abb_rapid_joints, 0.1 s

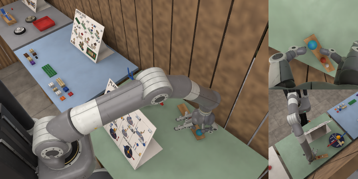R joints 4 67 12 73 -29 49 -145, 715 42 818, -1 1 -100, -82 57 1, 39, tips 0 -33 158, 30 125 157, 0 30 160, -30 125 157. Torso joints 861. Base. Camera 267 -456 1881, 15 65 -75, 94 -32 -9
MoveAbsJ [4.2,67.1,12.5,72.7,-29.3,49.2,-145.3], vmax, fine, tool0;
g_MoveTo 39.4;
Set_thumb [0.0,-32.6,157.7];
Set_index [30.3,124.6,157.1];
Set_middle [0.0,30.1,159.6];
Set_ring [-30.3,124.7,157.1];
Set_torso [860.8];
Set_base [0.0,0.0,0.0];

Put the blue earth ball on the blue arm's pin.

MoveAbsJ [4.1,69.2,12.3,71.4,-29.3,48.1,-144.8], vmax, fine, tool0;
g_MoveTo 39.6;
Set_thumb [0.0,-32.1,157.9];
Set_index [30.3,123.8,157.4];
Set_middle [0.0,30.2,159.5];
Set_ring [-30.3,124.7,157.3];
